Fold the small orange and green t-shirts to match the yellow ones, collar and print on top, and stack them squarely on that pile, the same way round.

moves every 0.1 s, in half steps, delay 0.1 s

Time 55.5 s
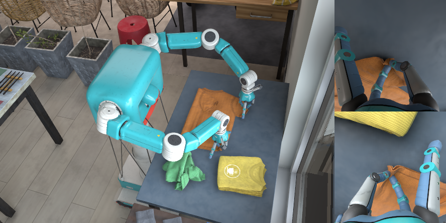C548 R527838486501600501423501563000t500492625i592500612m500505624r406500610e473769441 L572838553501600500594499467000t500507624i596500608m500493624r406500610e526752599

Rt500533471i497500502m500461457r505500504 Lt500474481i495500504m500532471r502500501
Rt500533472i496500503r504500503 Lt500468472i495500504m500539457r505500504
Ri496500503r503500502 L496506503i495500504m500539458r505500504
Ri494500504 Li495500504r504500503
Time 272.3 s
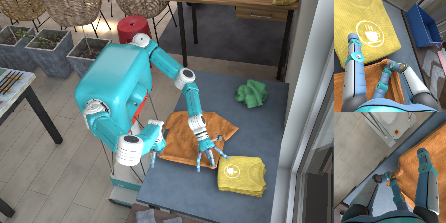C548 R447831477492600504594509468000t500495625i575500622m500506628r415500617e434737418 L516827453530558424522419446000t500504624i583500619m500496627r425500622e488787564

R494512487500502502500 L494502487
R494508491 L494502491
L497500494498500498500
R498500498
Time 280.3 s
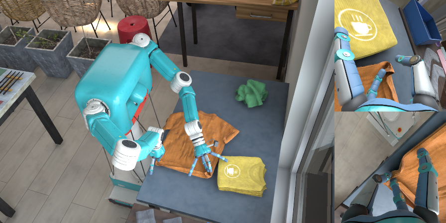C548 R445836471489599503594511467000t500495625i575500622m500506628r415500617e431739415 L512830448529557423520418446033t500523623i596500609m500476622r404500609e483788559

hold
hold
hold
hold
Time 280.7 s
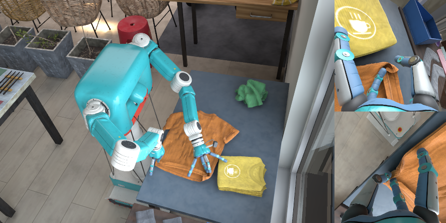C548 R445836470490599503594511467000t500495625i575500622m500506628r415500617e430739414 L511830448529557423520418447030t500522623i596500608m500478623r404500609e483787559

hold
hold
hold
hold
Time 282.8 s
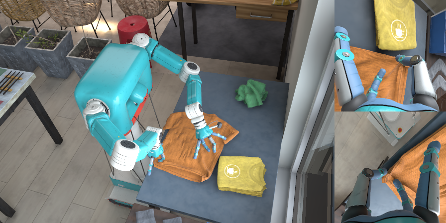C548 R443834471490599503594510468023t500482623i591500613m500519623r406500610e429738414 L517821472533578448552438441036t500525623i596500608m500476623r404500609e496782572

R506478501500500498500 L526496561514478512500
R507480503i504500497 L528496560514478510500
R511484504i504500496 L527498558514478510500
R515488508497500496500 L525496557514478512500
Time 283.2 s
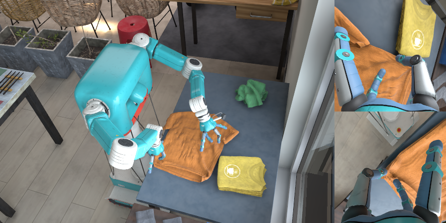C548 R445831471491600503594509468023t500482623i593500611m500518623r406500610e429735414 L523821486534586461567449445036t500525623i596500608m500476623r404500609e499780578

R518494509497500494500 L525496557514476512500
R525500514499500494500i502500498 L525498555514478510500
R531502517499500492500i502500498 L526502551514478510500
R531504517497500492500i502500498 L525514545512478512500
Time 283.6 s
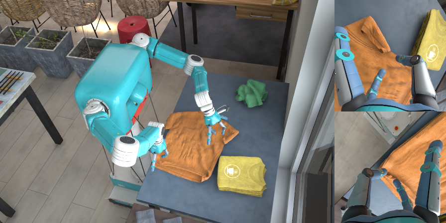C548 R449830473494600502594506468023t500482623i593500612m500518623r406500610e431735417 L528821498532592476579460453036t500525623i596500608m500476623r404500609e502779582

R528508514497500492500i502500498 L525524541510480511500
R519518507i502500498 L519530533507484509500
R512524502499500496500i502500498 L516528526507486507500
R506526499e513516508 L511522519505488505500
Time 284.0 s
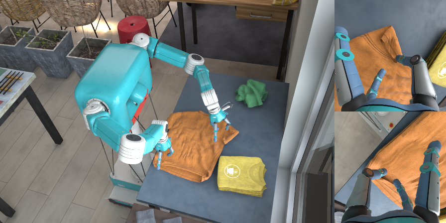C548 R456832476499600500595501467023t500482623i591500613m500518623r405500610e436737420 L533826507527595487588470463036t500525623i596500608m500476623r404500609e502779584

R505522495 L506516513505492503500
R504512487 L503506508
R500502476 L498500502
R496498464 L498496500
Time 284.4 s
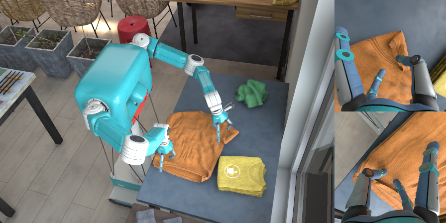C548 R457837474500600500595500468023t500482623i590500614m500518623r405500610e438740420 L535830511524597492591474468036t500525623i596500608m500476623r404500609e502781584

R495498458
R497498454
R499498454t500501500i506500495m500499500
R502498461t500506498i505500496m500492497r500500499
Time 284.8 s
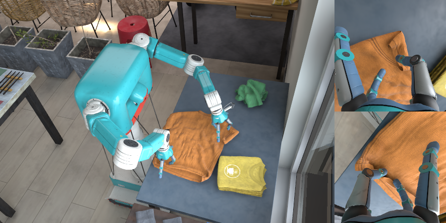C548 R457837465500600500595500468023t500482623i590500614m500518623r405500610e431739415 L535830511525597492591474467036t500525623i596500608m500476623r404500609e502781584

R506496471t500510495i502500499m500486493r502500502
R513496478t500510495i496500503m500485493r505500504
R520496483t500505498i494500505m500493497r506500504
R524498484t500492504i504500496m500511505r496500497
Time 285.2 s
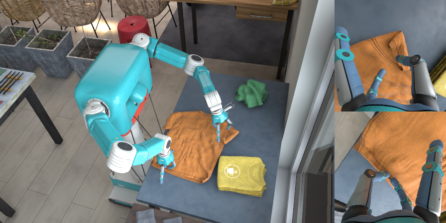C548 R459837458500600500595500468003t500491619i592500612m500507618r408500613e427738412 L535830511525597492591474467036t500525623i596500608m500476623r404500609e502780584

R526498484t500490505m500513507r493500494e507496505
R530498485m500511505
R534496485
R534498485
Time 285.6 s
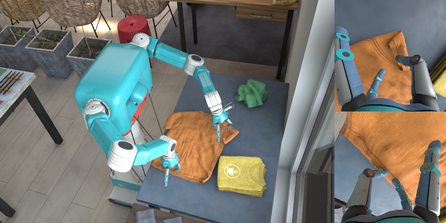C548 R465837455500600500595500468019t500483623i592500612m500516623r406500610e428738413 L535830511525597492591474467036t500525623i596500608m500476623r404500609e502780584

R536496484r497500497
R534496485
R534498485
R534498485
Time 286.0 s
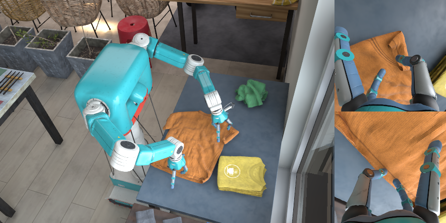C548 R472837451500600500595500468022t500482623i592500612m500518623r406500610e430739414 L535830511525597492591474467036t500525623i596500608m500476623r404500609e502780584

R534496486r498500498
R534496486
R534498486
R534498486r497500497e518504513
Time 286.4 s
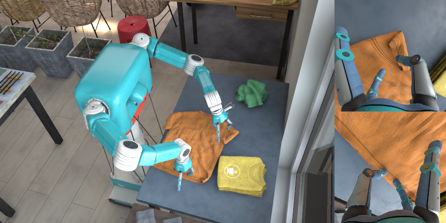C548 R480837448500600500595500468022t500482623i592500612m500518623r406500610e432741415 L535830511525597492591474467036t500525623i596500608m500476623r404500609e502780584

R534496486
R535496488r498500498
R532496487
R528498487
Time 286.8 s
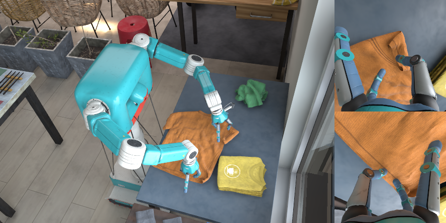C548 R488837445500600500595500468022t500482623i592500612m500518623r406500610e435742418 L535830511525597492591474467036t500525623i596500608m500476623r404500609e502781584

R523498490
R517494493
R515490494r498500498
R511484492
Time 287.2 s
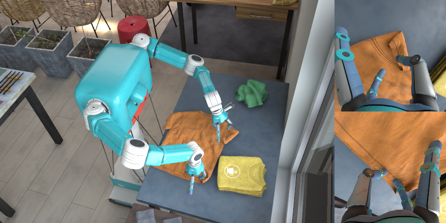C548 R493837443500600500595500468022t500482623i592500612m500518623r406500611e438744419 L535830511525597492591474467036t500525623i596500608m500476623r404500609e502781584

R507478493
R505476493r498500498
R505478495
R502484498
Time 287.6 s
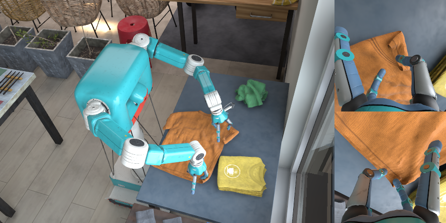C548 R495834441500600500595500468022t500482623i592500612m500518623r407500612e437743419 L535830511525597492591474467036t500525623i596500608m500476623r404500609e502781584

Rr498500498
Rr496500496
hold
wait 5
R500490498
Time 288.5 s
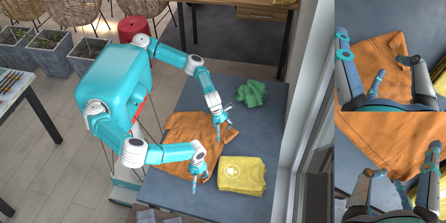C548 R496832441500600500595500468022t500482623i592500612m500518623r408500612e437742419 L535830511525597492591474467036t500525623i596500608m500476623r404500609e502781584

R499484496
R502484498
R500488498
R500490500
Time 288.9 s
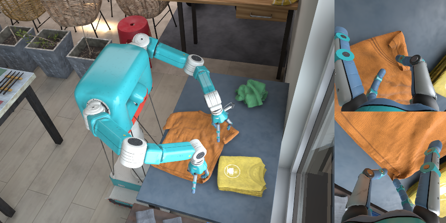C548 R496830440500600500595500468022t500482623i592500612m500518623r408500612e437742419 L535830511525597492591474467036t500525623i596500608m500476623r404500609e502781584

hold
hold
R498498500
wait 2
R508496501t500496500m500504500 L502498498
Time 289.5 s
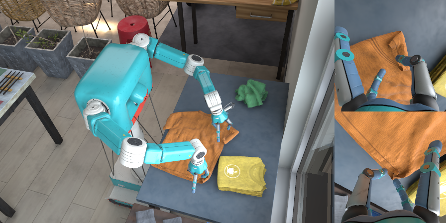C548 R496829440500600500595500468022t500482623i592500612m500518623r408500612e436741419 L535830511525597492591474467036t500525623i596500608m500476623r404500609e502781584

R518496501 L505500495
R527496502 L507502493
R531496501500502500500 L509504493498498500500
R531496501 L507506493
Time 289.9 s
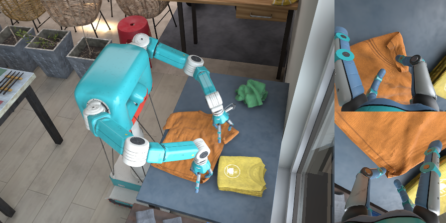C548 R501829440500600500595500468029t500478623i592500612m500521623r408500612e439742420 L537831509524597492591474468036t500525623i596500608m500476623r404500609e501780582

R527498502e519508517 L505506495
R522506501e519510517 L504508497
R518516499e519518515 L502510500
R510526500e514524510 L502512500
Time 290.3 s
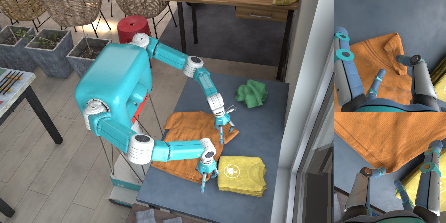C548 R507830440500600500594500467030t500478623i592500612m500522623r408500612e443745424 L538833508524597491591474468036t500525623i596500608m500476623r404500609e500780581

R502526500e509518505 L500512500
R498524500 L498510500
R498516500 L498506500
hold
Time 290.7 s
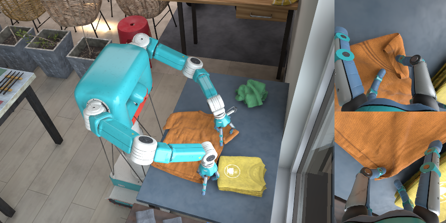C548 R508836440500600500594500467030t500478623i592500612m500522623r408500612e445749426 L538836508524597491591474468036t500525623i596500608m500476623r404500609e500782580

R498500500
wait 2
Rt500505500m500496500 L500498500t500496500m500505500
R500498502
R500500502t500506500m500495500 L502498500t500496500m500505500
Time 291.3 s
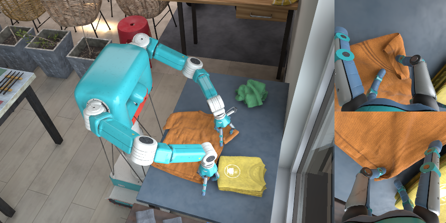C548 R508837440500600500594500467028t500479623i592500612m500521623r408500612e445750426 L539836508524597491591474468034t500524623i596500608m500476623r404500609e500782580

Rt500506500m500495500 L502498500t500496500m500505500
Rt500505500m500495500 L502498500t500496500m500505500
Rt500506500m500495500 L502498500t500496500m500505500
Rt500506500m500495500 L504498499t500496500m500506500
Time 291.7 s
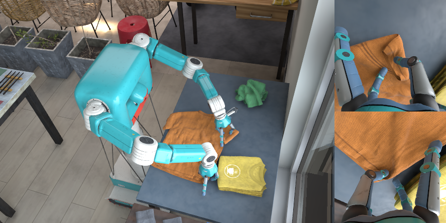C548 R508837440500600500594500467015t500487623i592500612m500515623r408500612e445750426 L539836508524597491591474468023t500518623i596500608m500482623r404500609e499782580

Rt500506500m500495500 Lt500496500m500506500
Rt500506500m500495500 L502498500t500496500m500506499
Rt500506500m500495500 L502498500t500496500m500506499
Rt500506500m500494500 L502498500t500496500m500506500
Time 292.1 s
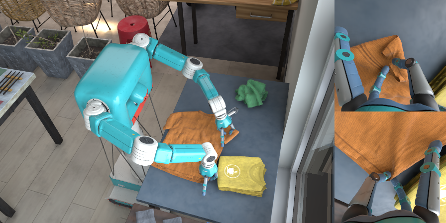C548 R508837440500600500594500467003t500494624i592500612m500510624r408500612e445750426 L540837508524597491591474468012t500514623i596500608m500489623r404500609e499782579

Rt500506499m500493499 L502498500t500495500
Rm500491501 Lt500495500m500505500
Rm500490499 Lt500495500m500507502
Rt500519489i502500498m500475483r497500498 Lt500495500m500507501
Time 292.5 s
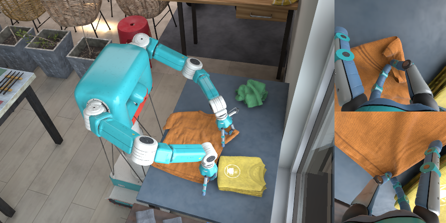C548 R508837440500600500594500467000t500496626i592500612m500509627r408500612e445750426 L541837508524597491591474468001t500508623i596500608m500494624r404500609e499781578

Rt500530477i500500499m500461462r499500500 Lt500495500m500507499
Rt500536467i497500502m500455446r503500502 Lt500494500
Rt500534468i496500503m500454447r506500505 Lt500493499m500506498
Rt500533469i497500502m500453448r506500504 Lt500486491i498500502m500524487r501500501
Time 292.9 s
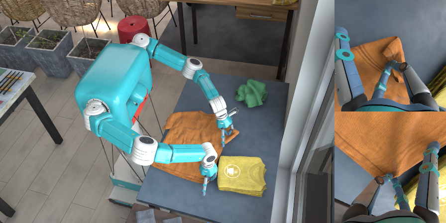C548 R508837440500600500594500467000t500499624i589500614m500510627r408500612e445750426 L541837507524597491591474468000t500505625i596500608m500496627r404500609e499781578

Ri499500501r503500502 Lt500475479i497500503m500542467r503500503
Rr502500501 Lt500468469i495500504m500551446r506500505
Ri501500499r504500503 Li495500504m500550447r506500505
Rr505500503 Lt500469472i495500504r506500504
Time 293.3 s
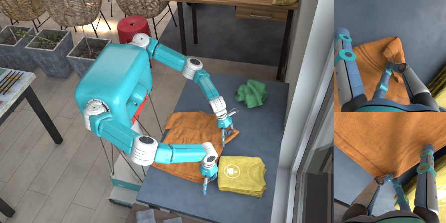C548 R508837440500600500594500467000t500499624i585500618m500511627r414500617e445750426 L541837507524597491591474468000t500502623i594500611m500497627r406500611e499781578

Rr504500502 Lt500470472i495500504r505500504
Ri497500502r501500500 Li494500504r506500504
Ri496500503r501500500 Li494500504r506500504
Rr503500501 Li494500504r504500503
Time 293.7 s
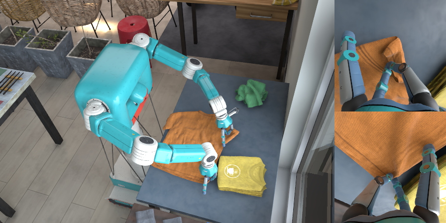C548 R508837440500600500594500467000t500499624i585500618m500511627r419500620e445750426 L541837508524597491591474468000t500502623i588500615m500497627r413500616e499781578

Ri499500500r504500502 Li494500503r504500502
Ri502500498r504500502 Li494500503r502500501
Rr504500502 Lr501500500
Li495500502r502500501
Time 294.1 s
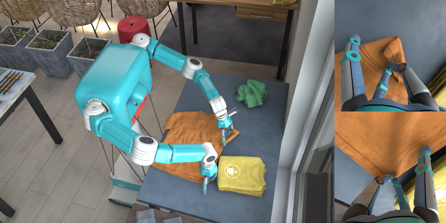C548 R508837440500600500594500467000t500499624i581500620m500511627r422500621e445750426 L541837508524597491591474468000t500502623i580500620m500497627r419500619e499781578

Lr503500501
Lr503500502
L500492500r503500501
L500486500500500498500r503500501
L502480500r502500500
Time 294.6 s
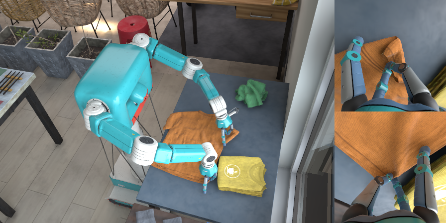C548 R508837440500600500594500467000t500499624i580500620m500511627r425500622e445750426 L541837507524597491591474468000t500502623i575500622m500497627r421500621e499781578

L502480500499500496500r502500501
L502480500
L500482500500500498500
L500486500500500498500t500501500i501500500m500504498r499500500
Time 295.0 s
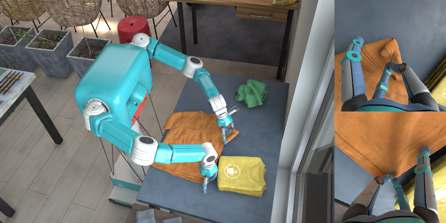C548 R508837440500600500594500467000t500499624i580500620m500511627r425500622e445750426 L542833507526596491591472468000t500502623i575500622m500497627r424500622e500780579

Lt500502500i509500496m500500497r491500495
Lt500500498i514500493m500502495r487500492
L498498500t500494495i508500496m500510490r492500495
Lt500493495i497500502m500512490r506500503
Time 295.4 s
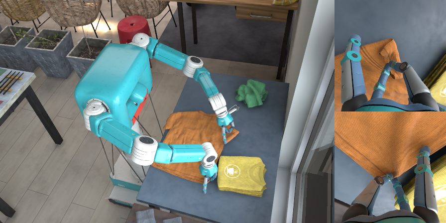C548 R508837440500600500594500467000t500499624i580500620m500511627r425500622e445750426 L542832507527596491590471468000t500504623i583500618m500495626r418500619e500779579

Lt500498498i496500503m500507495r507500504
L498498502502504500500t500504500i499500500m500501497r502500501
L500498502502508500500t500514502i507500495m500490500r491500495
L500496502502512500500t500521501i512500491m500482500r489500493
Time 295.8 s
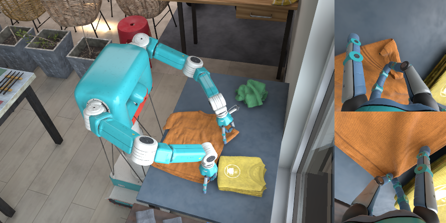C548 R508837440500600500594500467000t500499624i580500620m500511627r425500622e445750426 L542832507527596491590471467000t500504621i583500619m500494624r420500620e500779579

L501496504502516500500t500518501i512500491m500482501r487500491
L501496506504520499500t500510500r490500493
L503496506506524499500m500495500
L503496506506528499500t500500501
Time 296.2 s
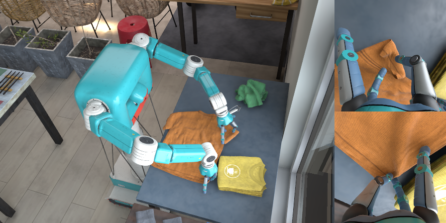C548 R508837440500600500594500467000t500499624i580500620m500511627r425500622e445750426 L542832508526596490586472457033t500524622i595500610m500478624r406500611e501779580

L503496508506530499500
L503496508506532501500
L503496506506534501500t500499500
L503496506506534499500m500501500
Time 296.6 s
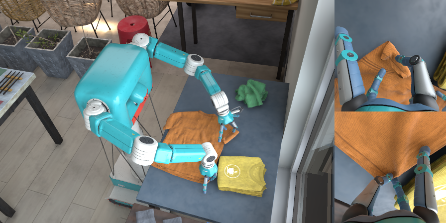C548 R508837440500600500594500467000t500499624i580500620m500511627r425500622e445750426 L543832509523597489574475438034t500524623i596500609m500476624r405500610e502777581

L503496506506534499500t500499500r498500498
L503496506508534499500
L503496506508534499500
L503496506506534499500
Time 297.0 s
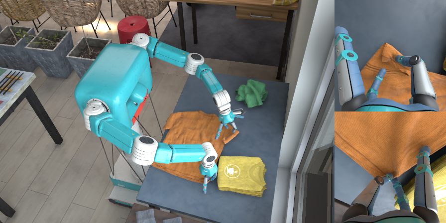C548 R508837440500600500594500467000t500499624i580500620m500511627r425500622e445750426 L544832510520597488555479420033t500523623i596500609m500477623r405500610e502776582

L503496506506534501500
L503496504506534501500
L500498502508534499500
L500498502508534499500
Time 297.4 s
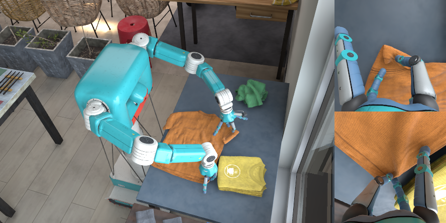C548 R508837440500600500594500467000t500499624i580500620m500511627r425500622e445750426 L545831511516598488533483407032t500523623i596500609m500477623r405500610e503775581

L503496504506534499500
L503496504506534499500
L503496504506534499500
L500496502506534501500
